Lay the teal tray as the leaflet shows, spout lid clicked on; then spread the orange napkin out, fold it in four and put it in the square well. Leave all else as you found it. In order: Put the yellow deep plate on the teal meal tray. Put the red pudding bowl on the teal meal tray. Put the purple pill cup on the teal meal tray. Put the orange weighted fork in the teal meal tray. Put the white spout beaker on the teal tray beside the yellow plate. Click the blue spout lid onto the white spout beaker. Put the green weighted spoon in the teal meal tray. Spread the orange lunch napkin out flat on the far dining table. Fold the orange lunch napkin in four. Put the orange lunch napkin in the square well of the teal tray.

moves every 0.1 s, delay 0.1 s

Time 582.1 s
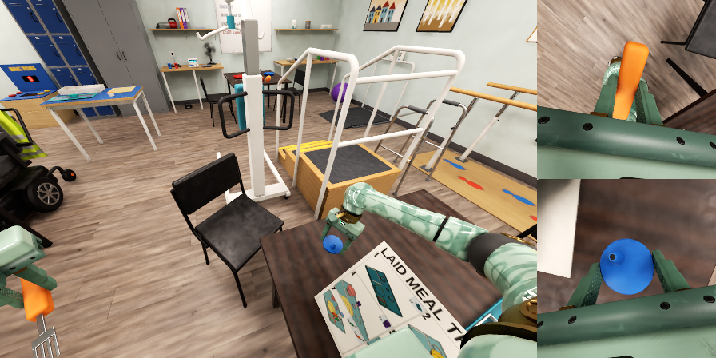C540 R556642337476594476430500571067e612577293 L400588280500600500564500577025e367542217 E482540

R465461498500492500500
R464461498500491500500
R465463498499491501500
R471468499499493501500
R478475499500495500500
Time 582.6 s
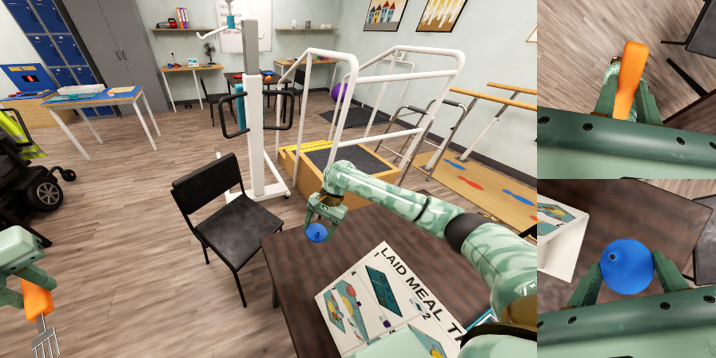C540 R539623336479594473420500560067e604573303 L400588280500600500564500577025e367542217 E482540

R488487499500497500500
R495495499
hold
hold
B499501500
B494502500
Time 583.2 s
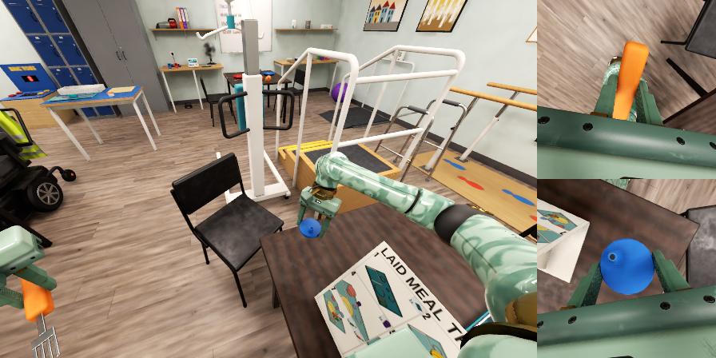C540 R535620336480594472419500558067e602572305 L400588280500600500564500577025e367542217 E482540

B486504500
B478506500
B471509500
B465510500
B459512500
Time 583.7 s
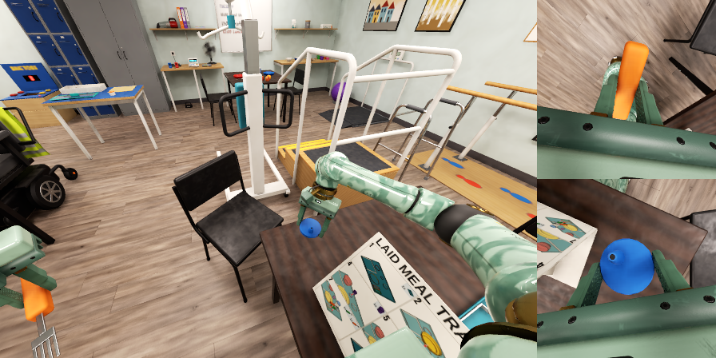C540 R535620336480594472419500558067e602572303 L400588280500600500564500577025e367542215 E482540

B452514500
B447516500
B442518500
B438519500
B434520500
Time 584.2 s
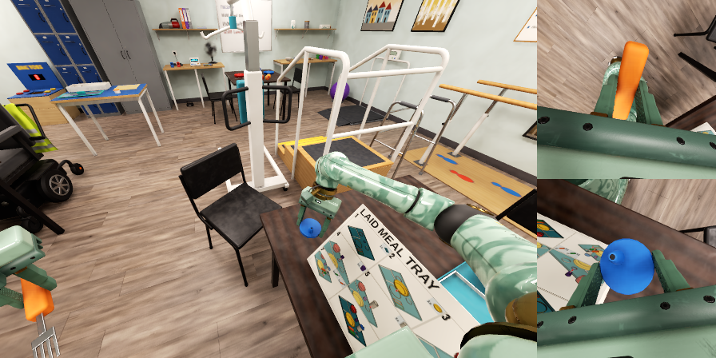C540 R536620336480594472419500558067e602572301 L400588280500600500564500577025e367542213 E482540

B432520500
B431521500
B430521500
B428521500
B430521500
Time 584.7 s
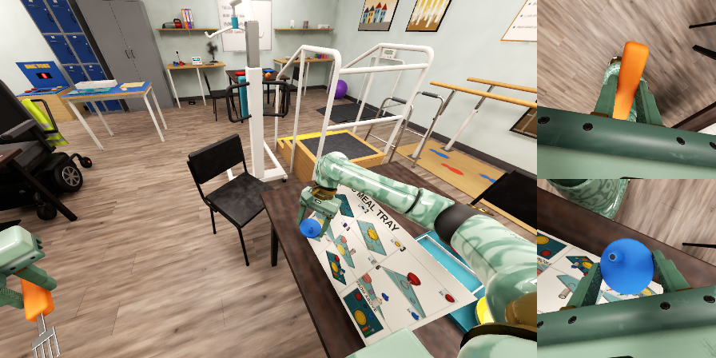C540 R536620336480594472419500558067e603572300 L400588280500600500564500577025e367542212 E482540

B432520500
B434520499
B437519500
B441518500
B445516500
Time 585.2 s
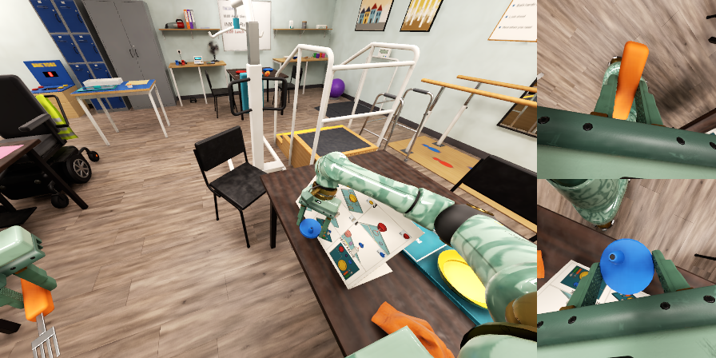C540 R536620336480594472419500558067e602572302 L400588281500600500564500577025e367542214 E482540

B449515500
B456513500
B462512500
B468510500
B475507500
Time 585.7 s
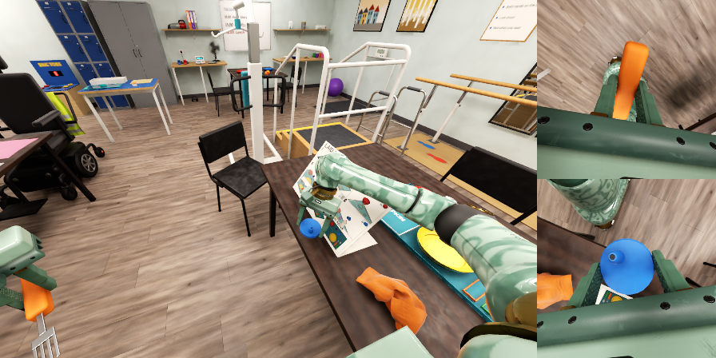C540 R536620336480594473419500558067e602572303 L400588281500600500564500577025e367542215 E482540

B483505500
B491503500
B496500500
B496496500
B491492500
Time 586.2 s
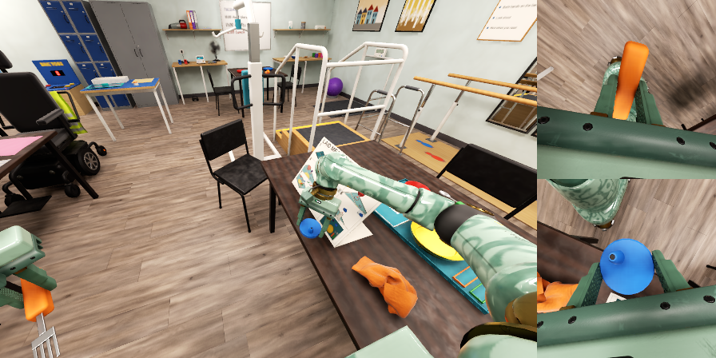C540 R536620336480594472419500558067e603572305 L400588280500600500564500577025e367542217 E482540

B485487499
B479482499
B475477500
B470474500
B467471499
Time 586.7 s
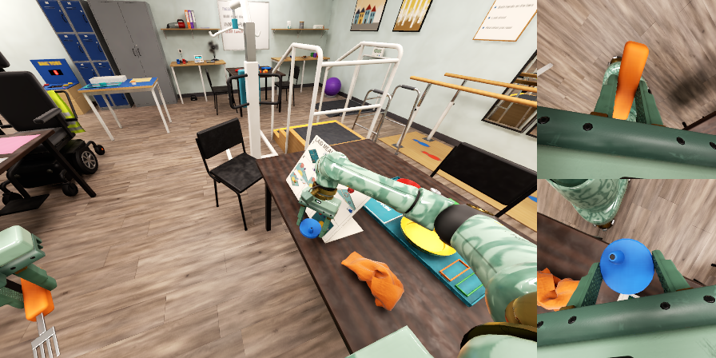C540 R536620336480594472419500558067e604572303 L400588280500600500564500577025e369542215 E482540

B463468499
B461465500
B459464500
B458463499
B457462499
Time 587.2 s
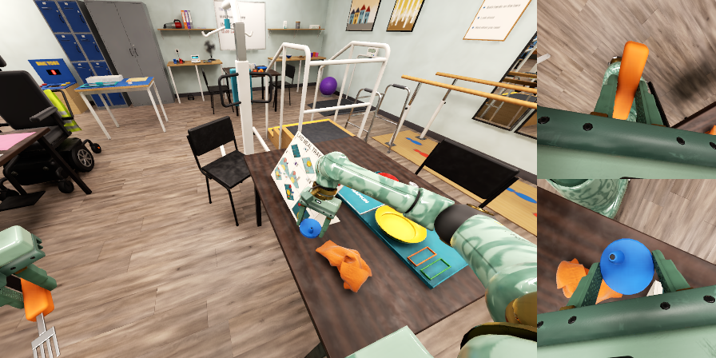C540 R536620336480594472419500558067e605572303 L400588280500600500564500577025e369542215 E482540

B458463499
B459464499
B460465499
B463468500
B467471500
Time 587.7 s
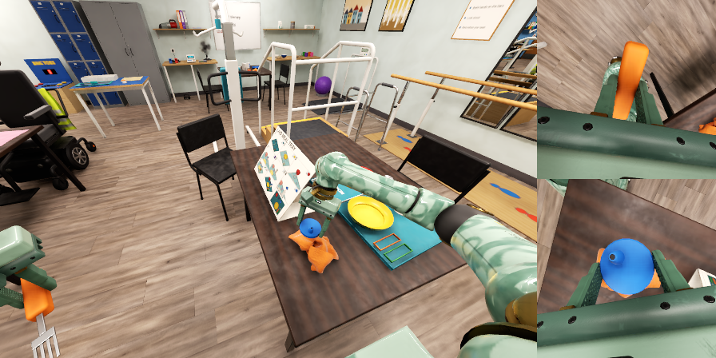C540 R536620336480594472419500558067e604572304 L400588280500600500564500577025e369542215 E482540

B470474499
B475478499
B480482500
B485486500
B490491500
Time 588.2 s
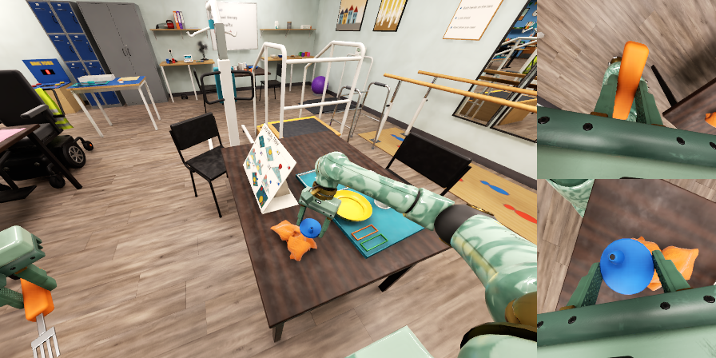C540 R535620336480594472419500558067e603572305 L400588280500600500564500577025e367542216 E482540

hold
hold
hold
hold
hold
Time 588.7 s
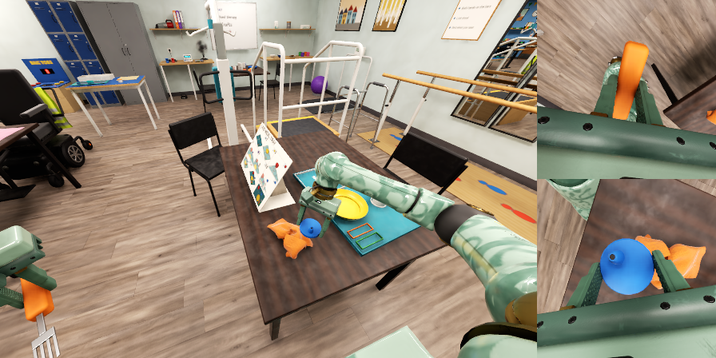C540 R536620336480594472419500558067e603572305 L400588280500600500564500577025e367542216 E482540

hold
B501496500
B502489500
B504480500
B506471501
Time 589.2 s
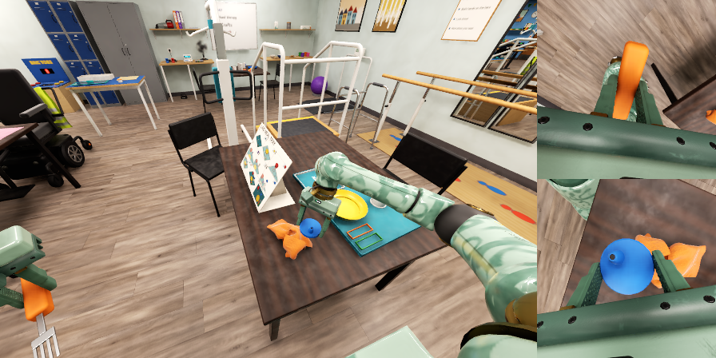C540 R536620336480594472419500558067e604572306 L400588281500600500564500577025e369542218 E482540

B508463501
B510455501
B512448500
B513442501
B513439501
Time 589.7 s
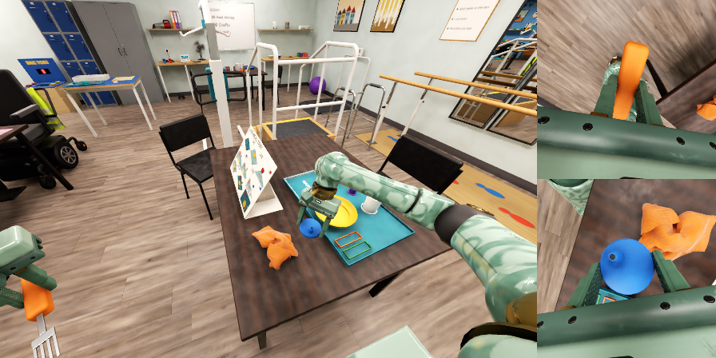C540 R536620336480594472419500558067e605572306 L400588281500600500564500577025e370542218 E482540

B514434501
B515432501
B515429501
B515429501
B515429501
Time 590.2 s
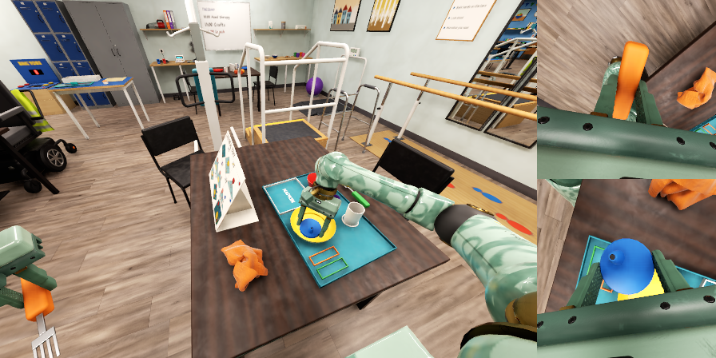C540 R536620336480594472419500558067e606572307 L400588280500600500564500577025e371542218 E482540

B515432501
B514434501
B513438501
B512444500
B511450500
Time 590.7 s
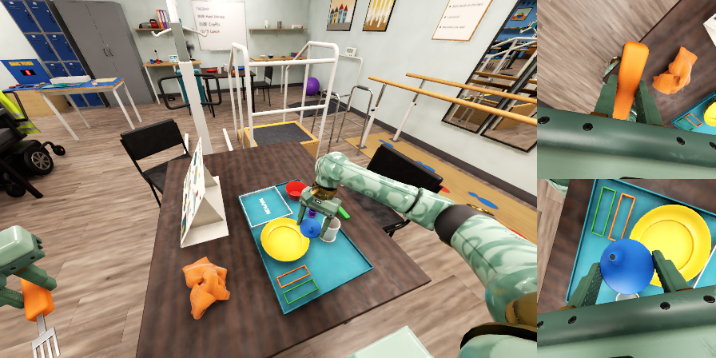C540 R535620336480594472419500558067e604572306 L400588280500600500564500577025e369542218 E482540

B510457501
B508464501
B506473500
B504481500
B502490500
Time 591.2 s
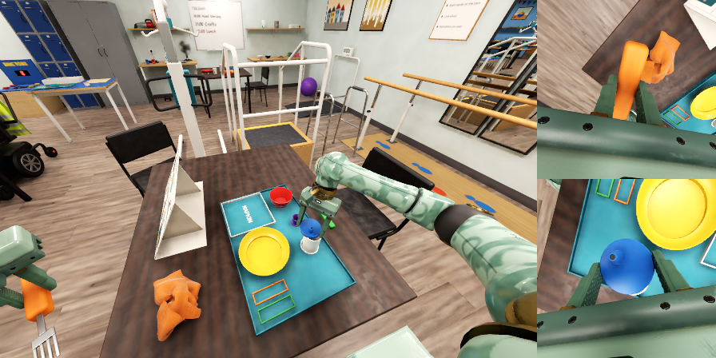C540 R535620336480594472419500558067e602572305 L400588280500600500564500577025e367542217 E482540

hold
hold
hold
hold
hold
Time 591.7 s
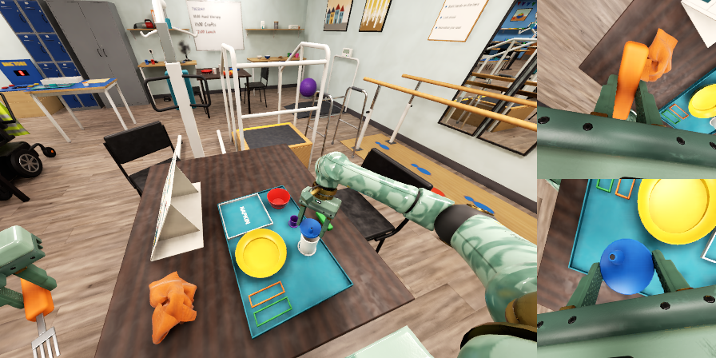C540 R536620336480594472419500558067e603572305 L400588280500600500564500577025e367542217 E482540

hold
hold
R500507500
R501514500
R501518500
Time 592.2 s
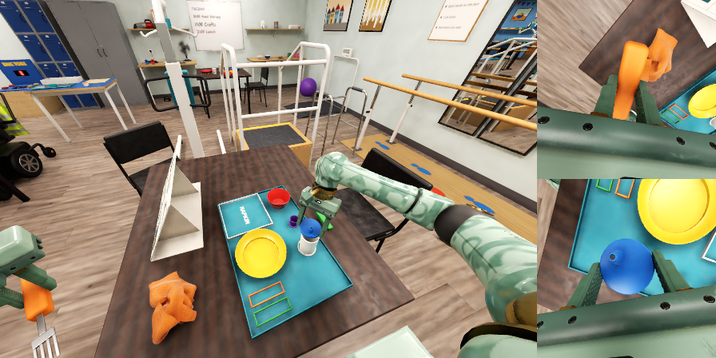C540 R536622336480594472419500558067e602574304 L400588280500600500564500577025e367542217 E482540

R501516500
R500510499
R500503500
hold
hold
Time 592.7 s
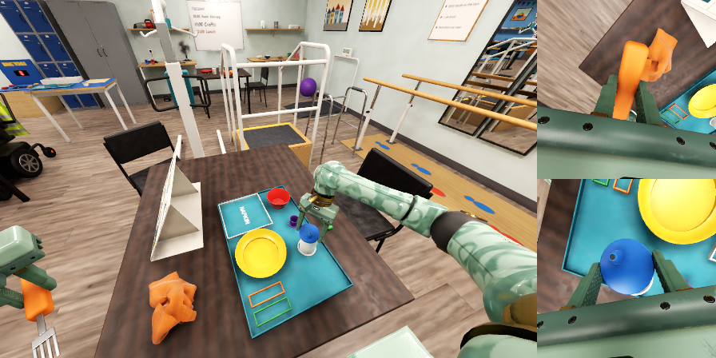C540 R536627336480594472419500558067e601576303 L400588280500600500564500577025e367542217 E482540

R505507507
R509514514
R510518516
R509518515
R506517510
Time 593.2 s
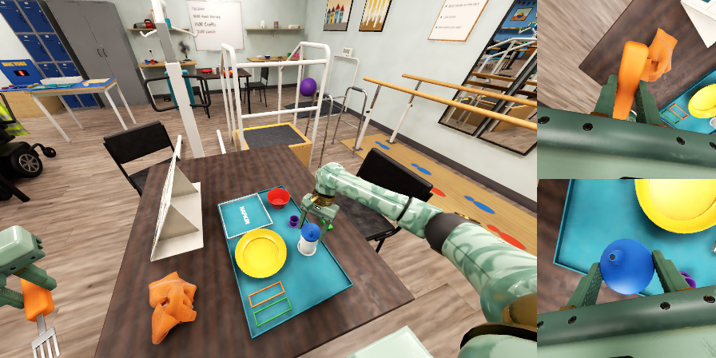C540 R539634343480594472419500558068e598578303 L400588280500600500564500577025e367542217 E482540

R502516504
R501514500
R501512499500500500504
R500511499
R501514499
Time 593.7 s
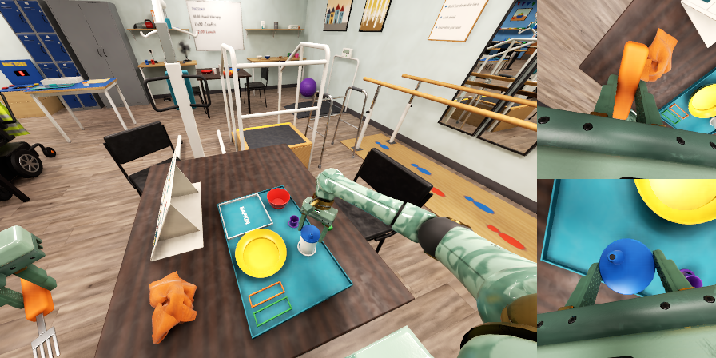C540 R540640345480594472419500558070e596581304 L400588281500600500564500577025e367542217 E482540

R501515499500500500504
R501513498
R501505498500500499504
R501496498
R501488499
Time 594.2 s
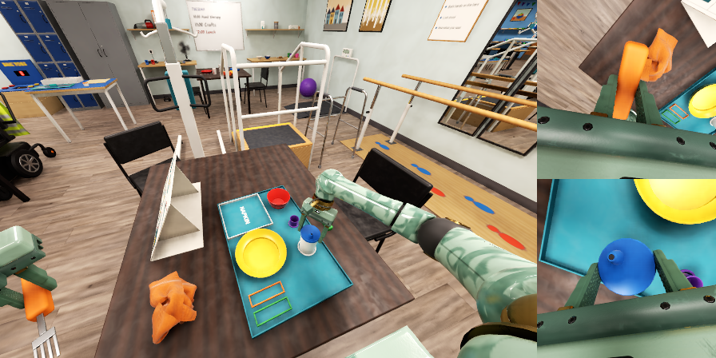C540 R540640344480594472419500558071e597581302 L400588280500600500564500577025e367542217 E482540

R500482499
R500487499
hold
hold
hold
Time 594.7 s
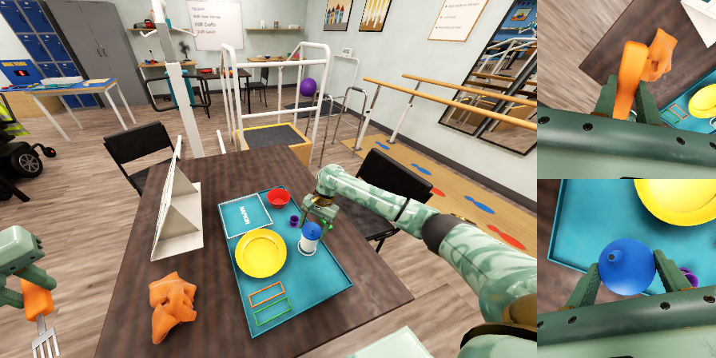C540 R540635343480594472419500558071e598579303 L400588280500600500564500577025e367542217 E482540

hold
R500504500
R500509500
R500512499
R500511499500500500517
R501508499
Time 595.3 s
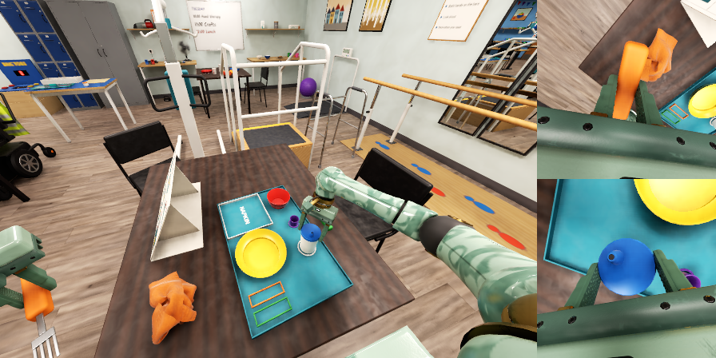C540 R540639344480594472419500558071e597580303 L400588280500600500564500577025e367542217 E482540

hold
hold
R500499500
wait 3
R502487503
R505476508500501500497
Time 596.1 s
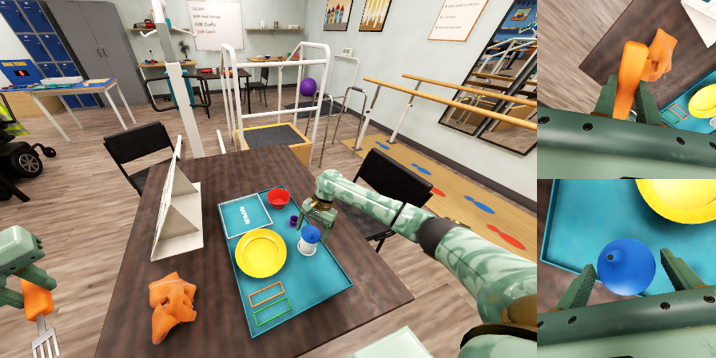C540 R540640344480594472419500558088e597580303 L400588280500600500564500577025e367542217 E482540

R509474512500507500500
R513479515500516500500
R515487517501525500496
R516494519501532499494
R516499519500535499495
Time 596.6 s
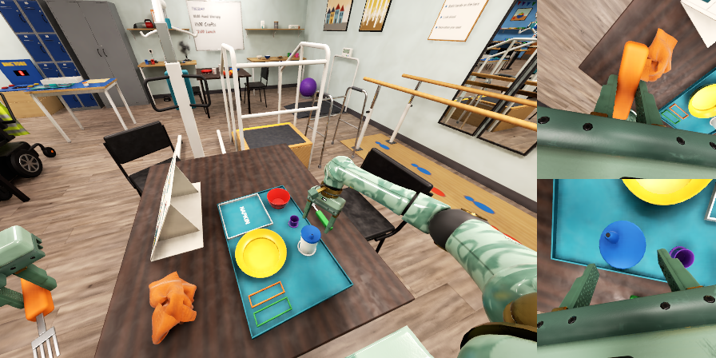C540 R546630351474594479437500578079e603574303 L400588280500600500564500577025e367542217 E482540

R517500519500536499494
R518500520501536499496
R518500520501536499494e511499490
R517504518501536500500
R516507517501535499495
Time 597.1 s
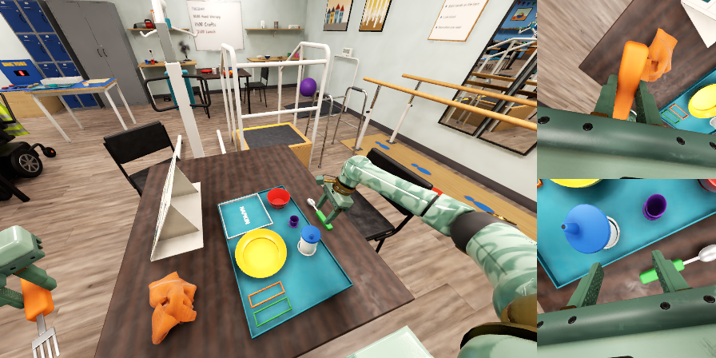C540 R554630360468595497491500600067e608573300 L400588280500600500564500577025e367542217 E482540

R514511515501535499500
R513514513500536499496
R512518511500536499500
R511520510500535499495
R511522510500536499500
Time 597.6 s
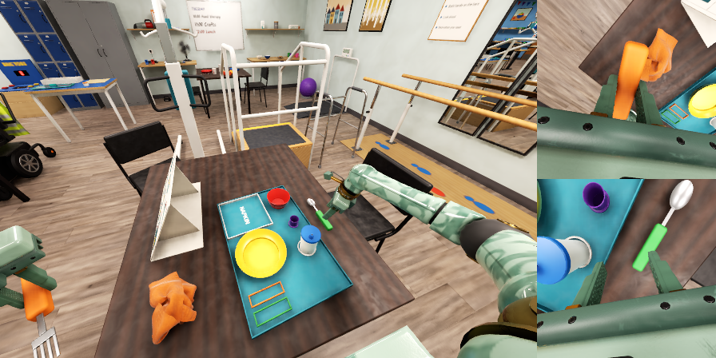C540 R561637368473595516553500585058e611574296 L400588280500600500564500577025e367542217 E482540

R511522509500536499495
R510521508501535500500
R510519507501532500500
R506512504500520500500
R503504501500508499500
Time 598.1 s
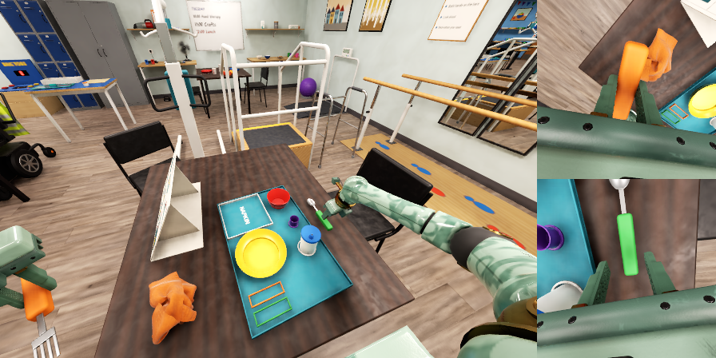C540 R566649373489595529594500534048e607580295 L400588280500600500564500577025e367542217 E482540

hold
hold
hold
hold
R497508504500498500500
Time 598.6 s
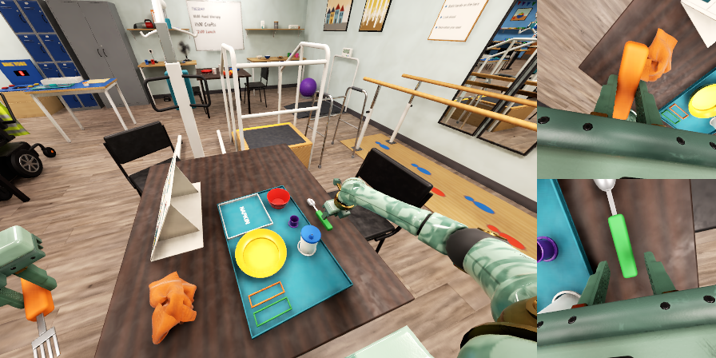C540 R567649373491595529595500531048e607580295 L400588280500600500564500577025e367542217 E482540

R494517508500497500500
R494522508
R496520507500499500500
R497519506
R498517505
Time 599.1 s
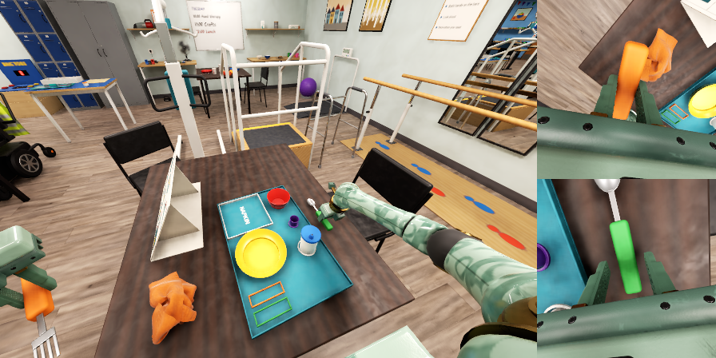C540 R565658377490595529594500534048e600584298 L400588280500600500564500577025e367542217 E482540

R499511503
hold
hold
hold
hold
R500500500500500500460
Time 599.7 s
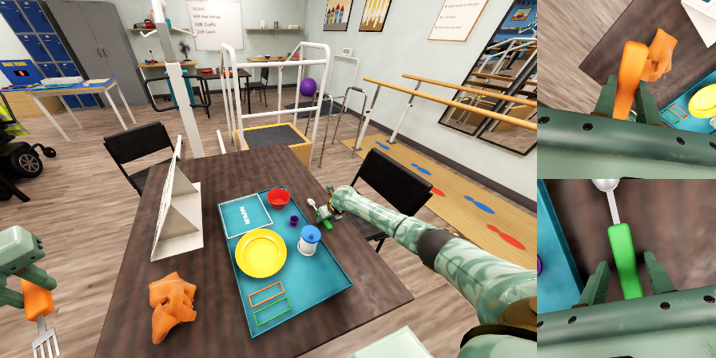C540 R564662378490595529594500534048e596586299 L400588280500600500564500577025e367542217 E482540

R500500500500500500460
R500499500500500500470
hold
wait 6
R500486499
R499473498500498501500
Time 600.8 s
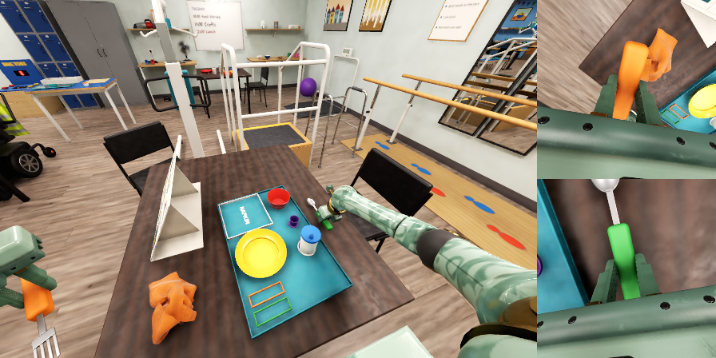C540 R564661378490595529594500534025e597585299 L400588280500600500564500577025e367542217 E482540

R495466494500489501500
R491467489500479500500
R487468484500470500500
R485470481499466500500
R485470480499464501500
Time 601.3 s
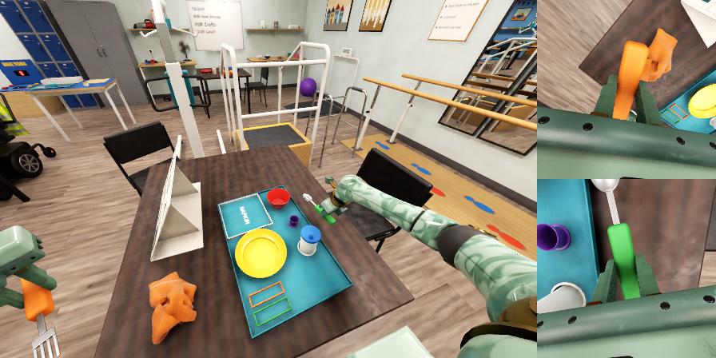C540 R560645373481595525578499562025e606578297 L400588280500600500564500577025e367542217 E482540

R485470480499464501500
R485469479499464501500
R485470479499464500500
R485470479500463500500
R485471478500464500500
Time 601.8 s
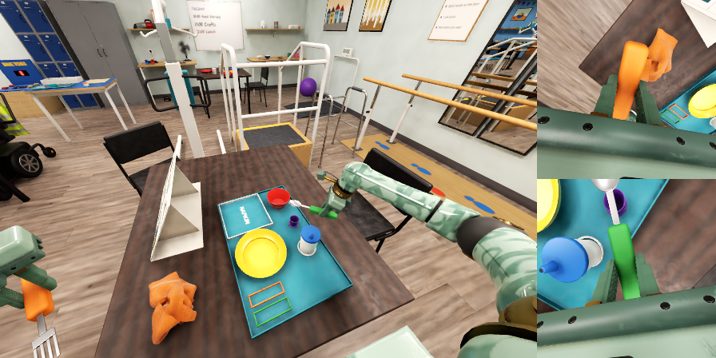C540 R553629363471595508525500597025e610572298 L400588280500600500564500577025e367542217 E482540

R486472478499465501500
R486474477499464501500
R485478476499464500500
R483481474499464500500
R483484473499464500500
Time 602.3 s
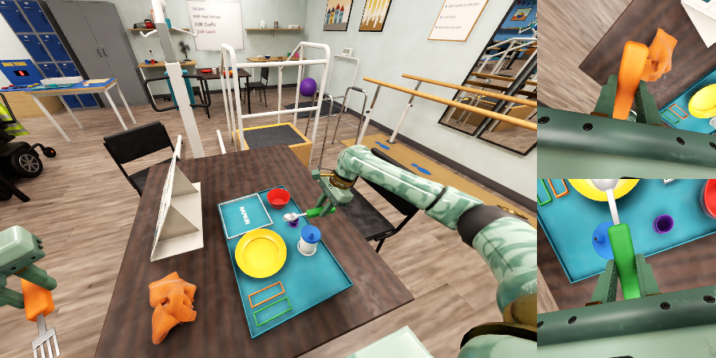C540 R545617351472595489463500593025e608568302 L400588280500600500564500577025e367542217 E482540

R483486473499464501500
R482490471499464501500
R481493470499464500500
R481496470500464500500
R481498469500464500500
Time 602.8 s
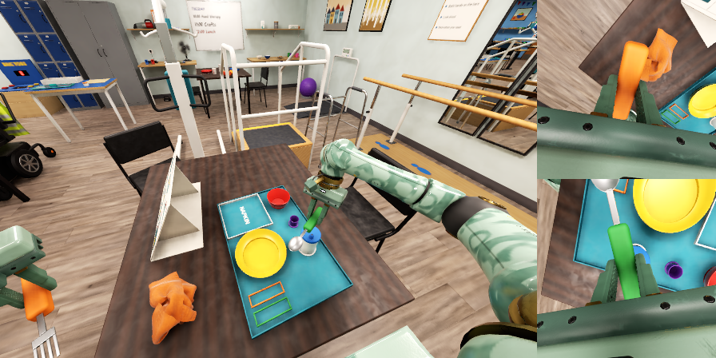C540 R536611336484595474415500552025e602568307 L400588280500600500564500577025e367542217 E482540

R481500468499464501500
R481501470499465501500
R482504471499465500500e477510508
R483507472500465500500
R484510474500465500500
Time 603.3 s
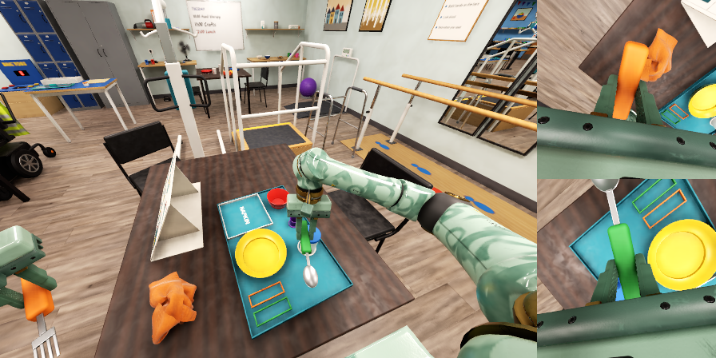C540 R528612322501595469400500496025e594571311 L400588280500600500564500577025e367542217 E482540

R485512476500465500500e477504508
R486516478499465500500e478502508
R486520478499465501500e477506505
R487522480500466501500e477510501
R488524481500466501500e477514498
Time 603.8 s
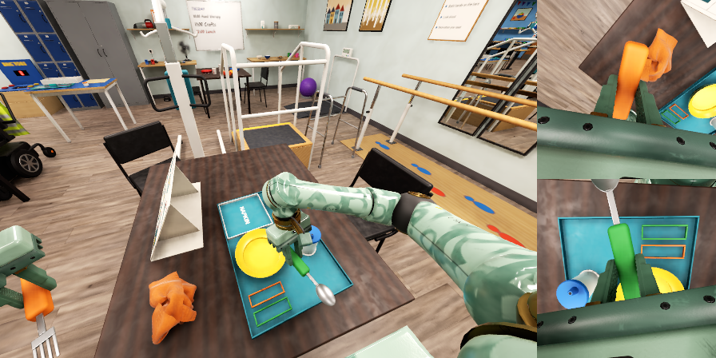C540 R519621309521595477426500432025e579575315 L400588280500600500564500577025e367542217 E482540

R488526482500465500500e477514496
R488528483500465500500e477514495
R488527484500465501500e479516493
R488527483499465501500e480518491
R487527483500465501500e481518488
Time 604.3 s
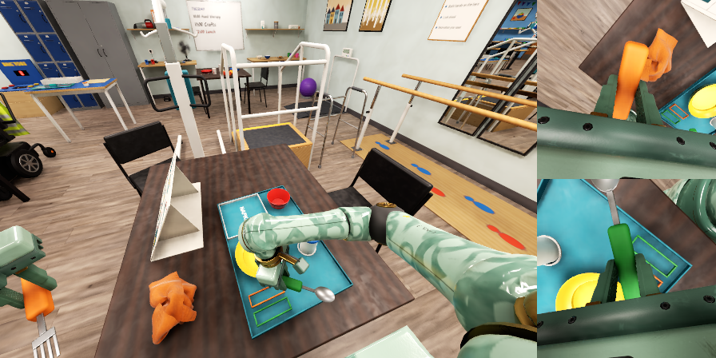C540 R513635300530595494481500402025e567583312 L400588280500600500564500577025e367542217 E482540

R486527482500465500500e482521484
R487525484500468500500e485518485
R489522486500472501500e489515487
R493513492500483501500
hold
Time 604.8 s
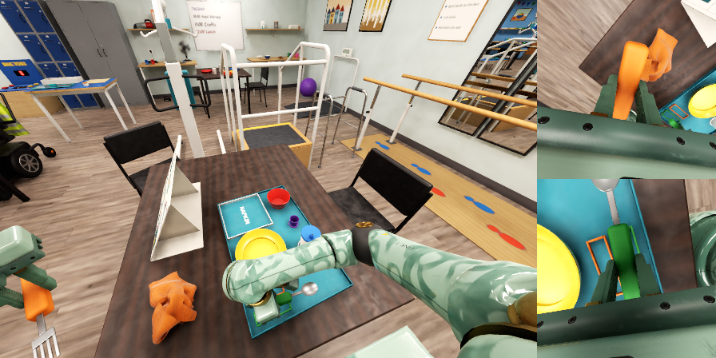C540 R506648292529595511536500407025e560592305 L400588280500600500564500577025e367542217 E482540

R500499500500499500500
hold
R500501500
R500510499
R501519499499500501500
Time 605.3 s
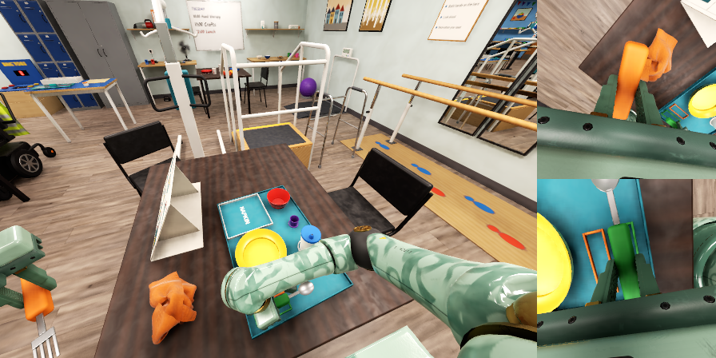C540 R506650292529595512538500408025e560593304 L400588280500600500564500577025e367542217 E482540

R501520498
R501516499500500501500
R500512500
R500512500500500500510
R500507500
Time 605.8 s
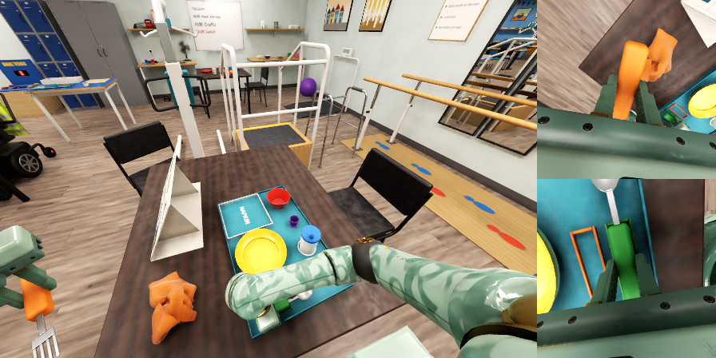C540 R506658292528595511539499408026e562596300 L400588280500600500564500577025e367542217 E482540

hold
hold
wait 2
R497488498
R494476497500502501500
R495470500502507502500e496489512
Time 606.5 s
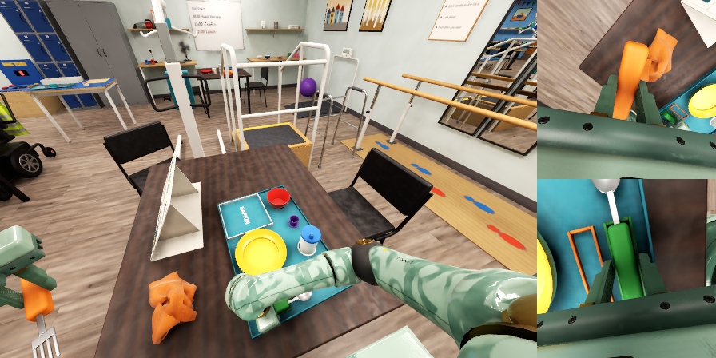C540 R505656291528596511538499408035e560595301 L400588280500600500564500577025e367542217 E482540

R501471503504514502500 L502501500
R506476506506523503500 L512506502500496500500
R510480508507529505500 L524513505500492500500
R513483509508533505500 L536521509500489500500
R514484511508534505500 L544526511500487500500
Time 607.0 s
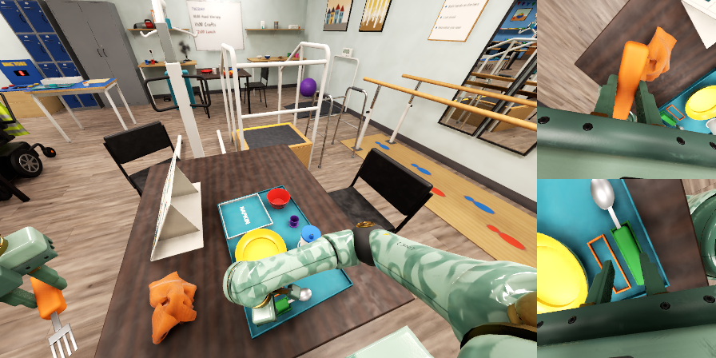C540 R507643294525596510503510401035e564587309 L406592282500600500558500581025e368545223 E482540

R514484511508534505500e518486509 L547528511500486500500
R514484511508535505500 L548528511500485499500
R514484510507535505500 L548528511501485499500
R514484510507535505500 L548529511501485500500
R514484511507535505500 L549529511501485500500
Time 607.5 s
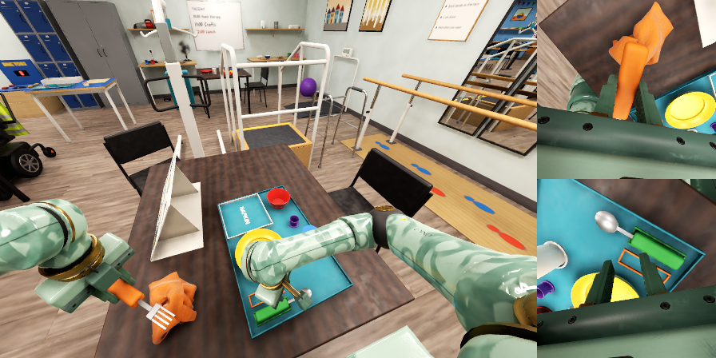C540 R514636299522597509449519416035e572581313 L428605287500600500538500592025e374553240 E482540

R515484511507535505500 L548528511500485499500
R515484510506535504500e520485504 L548528511500485499500
R514483510506534504500 L548528511500485500500
R514484510506534504500 L548528511501486500500
R514484511505535504500 L547528511501486499500e539525525
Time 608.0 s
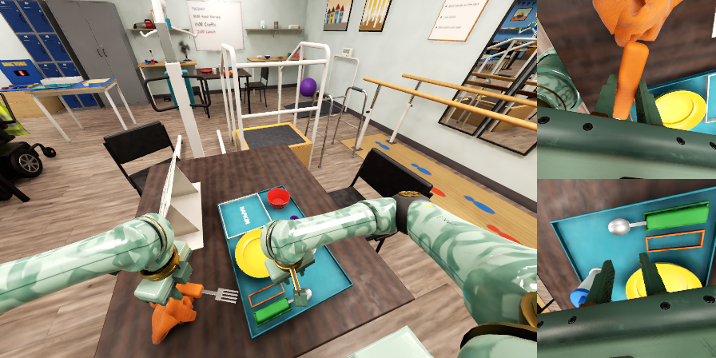C540 R522627305518598507406519471035e584570316 L455622293499600499510501600025e393566263 E482540

R514484511505535504500 L547528511501485499500e541525521
R514483511505535504500 L547528511500485499500e543523519
R514483510505535504500 L547528511501485500500e545521516
R514484510504535504500 L547528511501485500500
R514484510504535504500 L547528511501485499500
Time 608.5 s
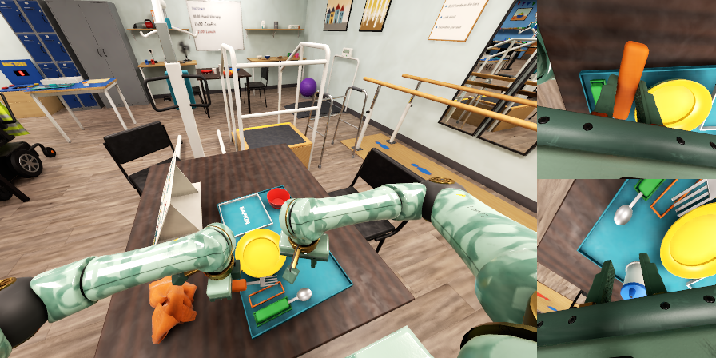C540 R528619310514599506405512528035e592563315 L478635298499600500486500599025e411575271 E482540

R514484510504535503500 L546528511500486499500
R514484510504535503500 L539524509500488500500
R514484511503535503500 L531518507501490500500
R514484511503535504500 L517510504501494499500
R514484510503534503500
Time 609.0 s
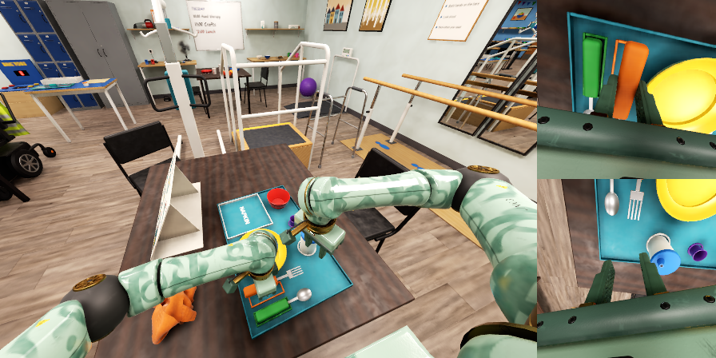C540 R536611316510599504445502583035e604552312 L500649303499600500463500593025e435583274 E482540

R514483510502535503500 L499500501
R514483510502535503500
R514484510502535503500
R514484510502535503500
R514484510501535503500
